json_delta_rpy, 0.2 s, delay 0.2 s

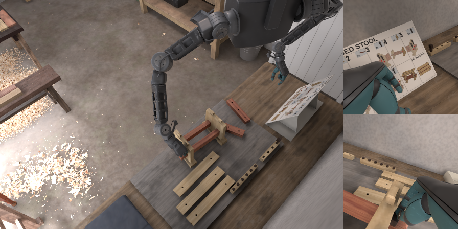R 382 -524 940, -10 25 -96, 93 37 0, 0, tips 12 45 123, 17 52 125, 6 45 63, -10 43 56. L 58 199 961, 11 -26 -96, -93 -37 -1, 22, tips 16 -21 124, 15 -72 125, 7 -43 74, -10 -40 66. Base. Camera 1040 -678 2323, -56 9 -83, 24 97 -6

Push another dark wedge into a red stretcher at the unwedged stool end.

{"right": {"position": {"x": 7.9, "y": -6.5, "z": 29.7}, "thumb": {"thumb_x": -0.8, "thumb_y": -11.7, "thumb_z": 5.2}, "index": {"index_x": -1.6, "index_y": 10.4, "index_z": 6.4}, "middle": {"middle_x": 0.0, "middle_y": 0.5, "middle_z": 1.7}, "ring": {"ring_x": 0.0, "ring_y": -0.6, "ring_z": 1.8}}}
